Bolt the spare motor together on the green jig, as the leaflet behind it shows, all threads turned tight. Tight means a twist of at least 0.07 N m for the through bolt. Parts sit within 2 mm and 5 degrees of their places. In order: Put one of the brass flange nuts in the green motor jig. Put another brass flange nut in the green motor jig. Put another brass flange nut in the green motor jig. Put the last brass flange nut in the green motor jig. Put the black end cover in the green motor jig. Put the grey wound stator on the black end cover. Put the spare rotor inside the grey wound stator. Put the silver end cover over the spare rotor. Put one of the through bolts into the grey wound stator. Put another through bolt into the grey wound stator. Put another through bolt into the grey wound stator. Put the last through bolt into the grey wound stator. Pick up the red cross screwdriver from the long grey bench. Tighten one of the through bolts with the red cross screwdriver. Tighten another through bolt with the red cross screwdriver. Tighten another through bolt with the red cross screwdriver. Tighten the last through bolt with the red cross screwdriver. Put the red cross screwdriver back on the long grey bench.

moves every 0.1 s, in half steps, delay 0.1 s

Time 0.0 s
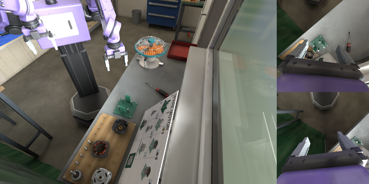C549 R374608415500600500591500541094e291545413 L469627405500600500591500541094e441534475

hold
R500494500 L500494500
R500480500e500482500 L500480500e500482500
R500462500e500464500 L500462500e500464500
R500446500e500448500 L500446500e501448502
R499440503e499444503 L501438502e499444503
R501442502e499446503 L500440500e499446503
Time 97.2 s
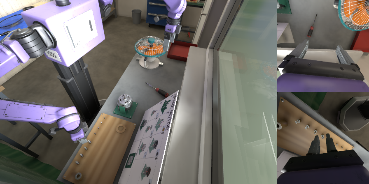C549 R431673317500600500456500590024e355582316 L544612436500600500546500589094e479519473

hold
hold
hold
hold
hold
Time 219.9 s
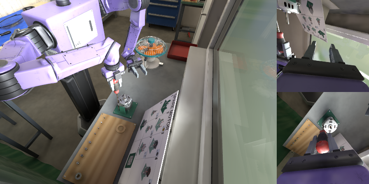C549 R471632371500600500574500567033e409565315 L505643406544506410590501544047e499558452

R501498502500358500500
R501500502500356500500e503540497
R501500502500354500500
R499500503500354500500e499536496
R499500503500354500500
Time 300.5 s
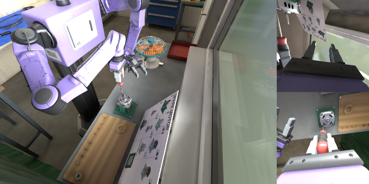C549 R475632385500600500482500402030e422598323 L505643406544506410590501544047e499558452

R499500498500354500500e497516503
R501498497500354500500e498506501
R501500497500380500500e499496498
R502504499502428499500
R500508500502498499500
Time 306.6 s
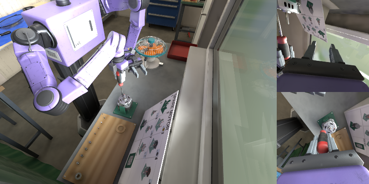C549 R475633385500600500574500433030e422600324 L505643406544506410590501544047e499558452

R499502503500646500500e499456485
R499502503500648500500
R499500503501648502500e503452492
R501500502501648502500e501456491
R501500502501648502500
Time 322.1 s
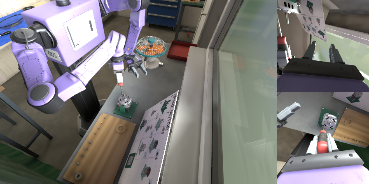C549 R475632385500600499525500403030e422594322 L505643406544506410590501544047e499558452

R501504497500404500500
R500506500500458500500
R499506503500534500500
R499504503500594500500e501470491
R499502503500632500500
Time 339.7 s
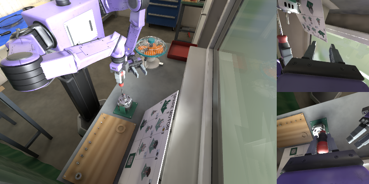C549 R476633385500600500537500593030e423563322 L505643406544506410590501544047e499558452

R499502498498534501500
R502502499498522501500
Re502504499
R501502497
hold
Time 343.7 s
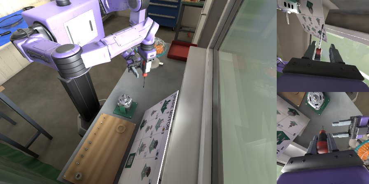C549 R510624395499600500449500586030e445570342 L505643406544506410590501544047e499558452

R500566500499468498500
R498556501500468500500 L501500497
R500536500500478500500 L507502485
L514502469
L521502454
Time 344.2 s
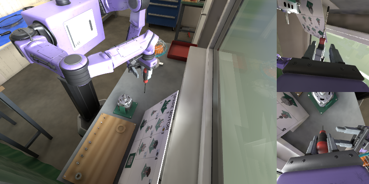C549 R511637395500600500431500572030e446579343 L506643406544506410590501544047e499558451

R497500499500498500500 L523502448
L522502451
L518502457502500499500
R500498500 L513502474
R501498502500498500500
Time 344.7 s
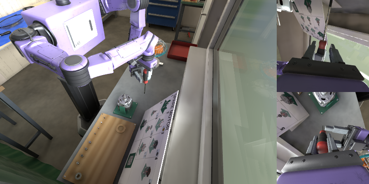C549 R510637395500600500429500571030e446580343 L510644396544506410590501544047e498558450

L501500497
L498500501500500500460
L498500501500500500460
L498500501500500500461
hold
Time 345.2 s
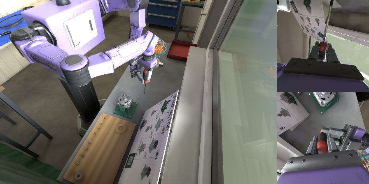C549 R511637396500600500429500570030e446580343 L511644394544506410590500544027e497558450

hold
hold
hold
hold
R499500498500500500524
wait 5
R500488500
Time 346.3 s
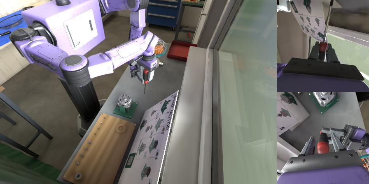C549 R510637395500600500429500570054e446580343 L511644394544506410590500544027e497558450

R500470500
R500446500
R499428503e501466502
R492416495
R476412481
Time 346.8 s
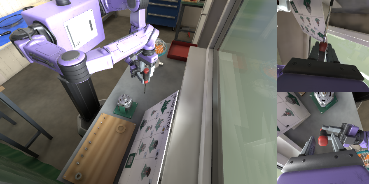C549 R511628395500600500429500570054e446575342 L511644394544506410590500544027e497558450

R452424463
R427454444e440476433
R410480431
R403496424
R400500422e404502423 L503500501503500501500
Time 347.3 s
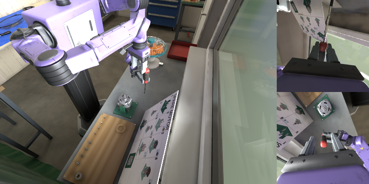C549 R498616385501600500429501570054e436568332 L511644394544506410590500544027e497558450

R399502425e398510428 L508502503510498505500
R400502427 L516506509521494509500
R402502428 L523508510529492515500
R416500436 L525510516537490518500
R435500452 L528512517540488521500
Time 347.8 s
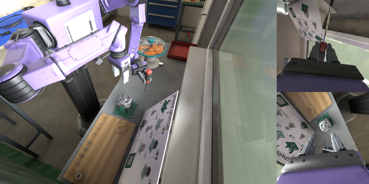C549 R477616369501600500429501570054e414569317 L514645395546520413589500546027e497553452

R459502471 L529514519541488523500
R480502486 L529514519539488524500
L529516519539490524500
L527518520539488524500
L527520520540488526500
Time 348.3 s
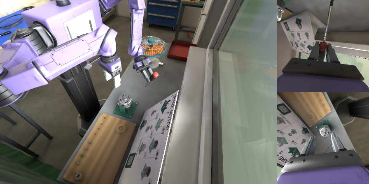C549 R470616363500600500429500570054e404569313 L520649399546552428584500554027e493539458

L525522521538488526500
L525524521538490526500
L523528521538490526500
L523532521538490526500
L523536521537488529500
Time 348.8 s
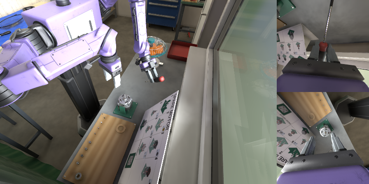C549 R470616363500600500429500570054e404569313 L526654404538578450579500561027e489534459

L521540522537488529500
L521544522535488530500
L521548522535490530500
R500500500 L522554524535490530500
L520558525533490530500
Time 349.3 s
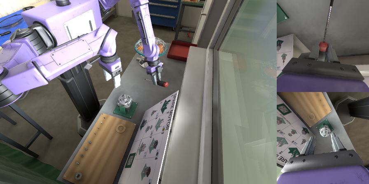C549 R470616363500600500429500570054e404569313 L531664408522595476573500568027e488538452

L519564523533490530500
L516572520530490527500
L513586517523492521500
L508582510514496514500
L505562507507498506500
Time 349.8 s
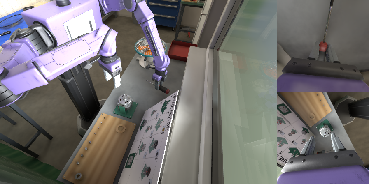C549 R470616363500600500429500570054e404569313 L535680413502600498568500573027e494555446

L501536502
L498520501
L498512501500500500500
hold
hold
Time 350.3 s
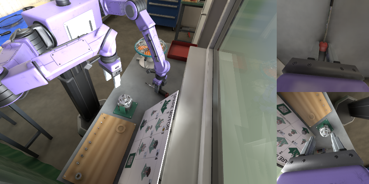C549 R470616363500600500429500570054e404569313 L535687413500600500568500574027e496565445

L500500500
hold
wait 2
L500498500500500500519
hold
hold
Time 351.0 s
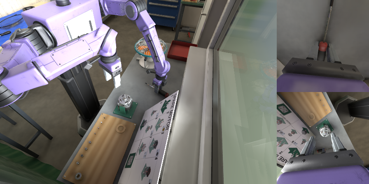C549 R470616363500600500429500570054e404569313 L535687413500600500568500574046e496565445

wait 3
L500498500
L500482500
L500462500
L500440500
L500426500
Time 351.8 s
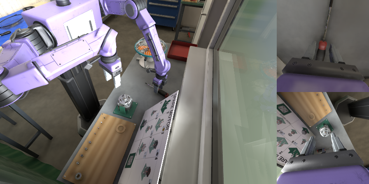C549 R470616363500600500429500570054e404569313 L535684413500600500568500574046e495563445

L500406500
L498390501
L500380500
L498384501
L500404500
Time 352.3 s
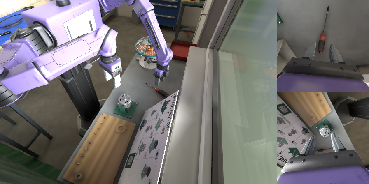C549 R470616363500600500429500570054e404569313 L535664413501600500568500574046e491547449

L500430500
L501462502
hold
hold
hold
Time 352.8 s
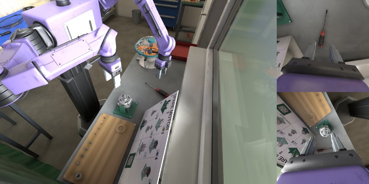C549 R470616363500600500429500570054e404569313 L535650413500600500568500574046e487538452

hold
hold
hold
hold
hold
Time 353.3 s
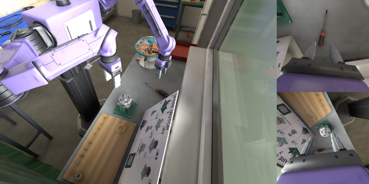C549 R470616363500600500429500570054e404569313 L535650413500600500568500574046e487538452

hold
hold
hold
hold
hold
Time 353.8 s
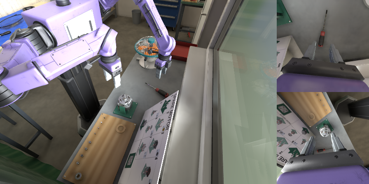C549 R470616363500600500429500570054e404569313 L535650413500600500568500574046e487538452

done
